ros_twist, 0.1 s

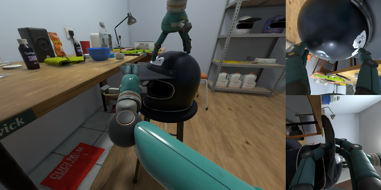R 574 -31 8, 96 -12 25, -25 1 97, 0, tips 0 -11 144, 12 5 145, -12 4 145. L 643 -192 61, 39 -14 -91, -9 98 -19, 126, tips 0 75 145, 12 -74 146, -12 -74 147. Camera 177 -12 107, 89 -12 -44, -13 -99 0

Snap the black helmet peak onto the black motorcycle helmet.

right_twist: {linear: {x: -0.006, y: 0.023, z: 0.001}, angular: {x: 0.00, y: 0.00, z: 0.00}}
right_gripper: {position: 0.000}
right_thumb: {thumb_x: 0.000, thumb_y: 0.000, thumb_z: 0.000}
right_index: {index_x: 0.000, index_y: 0.000, index_z: 0.000}
right_middle: {middle_x: 0.000, middle_y: 0.000, middle_z: 0.000}
left_twist: {linear: {x: 0.000, y: 0.000, z: 0.000}, angular: {x: 0.00, y: 0.00, z: 0.00}}
left_gripper: {position: 0.126}
left_thumb: {thumb_x: 0.000, thumb_y: 0.000, thumb_z: 0.000}
left_index: {index_x: 0.000, index_y: 0.000, index_z: 0.000}
left_middle: {middle_x: 0.000, middle_y: 0.000, middle_z: 0.000}
